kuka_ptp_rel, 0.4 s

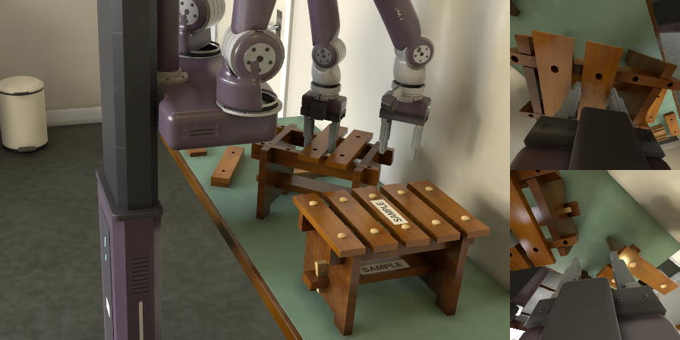R joints 5 4 57 87 1 32 -51, 401 -217 253, 0 1 -100, 72 -70 -1, 56. L joints -43 31 24 112 -1 13 -90, 302 -35 200, 0 1 -100, -71 70 1, 49. Torso joints 839. Base. Camera -400 -1426 842, 33 85 -42, 94 -34 5

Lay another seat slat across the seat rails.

L: PTP_REL {A1 0.01, A2 -0.64, A3 -0.24, A4 0.33, A5 0.25, A6 0.57, A7 -0.30}
L: GRIP(64.1)
